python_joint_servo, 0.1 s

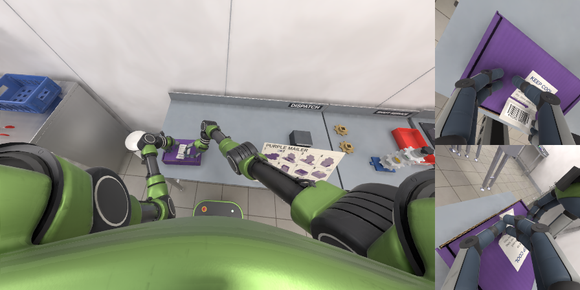R joints -33 38 27 32 -91 -58, 434 223 119, -34 81 -47, 52 58 63, 0, tips 0 -11 146, 12 1 145, -12 3 146. L joints 26 -3 94 45 -82 88, 479 320 97, 17 0 -99, 50 -86 9, 14, tips 0 16 146, 12 -15 146, -12 -15 146. Torso joints 777. Base. Camera 96 5 962, 44 3 -90, 7 -100 0
right.servo_j([-0.577, 0.663, 0.478, 0.562, -1.582, -1.004])
right.gripper.move(0.000)
right.move_thumb(0.000, -0.011, 0.146)
right.move_index(0.012, 0.001, 0.145)
right.move_middle(-0.012, 0.003, 0.146)
left.servo_j([0.460, -0.051, 1.644, 0.785, -1.430, 1.533])
left.gripper.move(0.014)
left.move_thumb(0.000, 0.016, 0.146)
left.move_index(0.012, -0.015, 0.146)
left.move_middle(-0.012, -0.015, 0.146)
torso.move(0.777)
base.move(0.000, 0.000, 0.000)

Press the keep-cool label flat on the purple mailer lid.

right.servo_j([-0.570, 0.662, 0.486, 0.568, -1.591, -1.008])
right.gripper.move(0.001)
right.move_thumb(0.000, 0.001, 0.141)
right.move_index(0.012, -0.001, 0.144)
right.move_middle(-0.012, 0.001, 0.145)
left.servo_j([0.464, -0.054, 1.616, 0.794, -1.408, 1.505])
left.gripper.move(0.025)
left.move_middle(-0.012, -0.036, 0.152)
base.move(0.000, 0.000, 0.001)
